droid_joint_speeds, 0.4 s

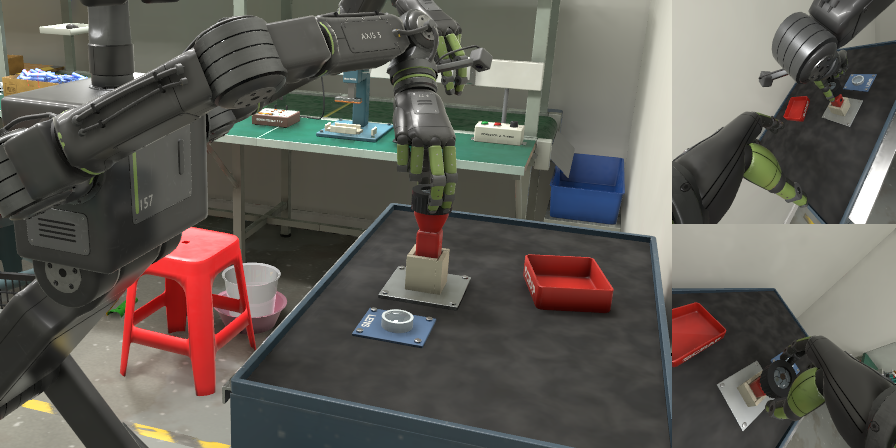R joints 120 -9 -102 62 92 -112 122, 507 29 142, 1 -1 -100, 50 -87 1, 65, tips 15 7 124, 23 87 125, 6 87 125, -10 40 66, -21 39 60. L joints 122 60 -77 102 103 -89 20, 434 245 255, 3 -1 -100, -88 47 -3, 96, tips 15 12 123, 23 -106 124, 6 -106 125, -10 -40 66, -21 -39 60. Torso joints 375. Base. Camera 747 -983 458, -33 88 -33, 93 36 3

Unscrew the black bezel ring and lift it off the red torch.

[-0.01, 0.00, 0.01, 0.01, -0.01, 0.00, 0.00, 0.45, 0.000, 0.016, 0.000, 0.000, -0.011, 0.000, 0.000, -0.011, 0.000, 0.000, 0.000, 0.000, 0.000, 0.000, 0.000, 0.00, 0.00, 0.00, 0.00, 0.00, 0.00, 0.00, 0.00, 0.000, 0.000, 0.000, 0.000, 0.000, 0.000, 0.000, 0.000, 0.000, 0.000, 0.000, 0.000, 0.000, 0.000, 0.000, 0.000, 0.000, 0.000, 0.000]
